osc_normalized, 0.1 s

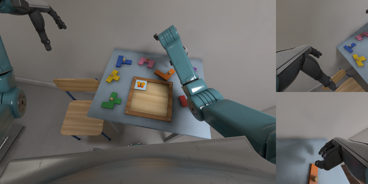R 573 -257 58, 0 0 -100, 33 -94 0, 24, tips 15 27 124, 21 66 125, 4 66 126. L 530 249 283, 0 0 -100, -99 17 0, 96, tips 15 12 123, 21 -106 124, 4 -106 125. Camera 135 -6 540, 48 -4 -87, -9 -100 0

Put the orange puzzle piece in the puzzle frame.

[-0.022, 0.022, 0.013, 0.000, 0.001, 0.026, 0.50, 0.000, 0.000, 0.000, 0.000, 0.000, 0.000, 0.000, 0.000, 0.000, 0.000, 0.000, 0.000, 0.000, 0.000, 0.000, -1.00, 0.000, 0.000, 0.000, 0.000, 0.000, 0.000, 0.000, 0.000, 0.000]
